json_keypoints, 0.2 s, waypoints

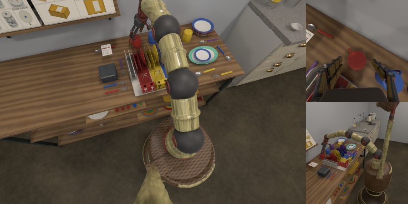R 913 -116 118, 37 18 -91, 43 -90 0, 94. Base. Camera 33 164 837, 36 -18 -92, -44 -90 0
{"arm": {"points": [868.4, -136.8, 227.9, 887.9, -64.5, 118.3, 937.2, -166.8, 118.4]}, "base": [0.0, 0.0, 0.000]}

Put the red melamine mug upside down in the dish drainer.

{"arm": {"points": [867.5, -135.7, 211.3, 888.2, -63.8, 101.7, 936.2, -166.7, 102.0]}}
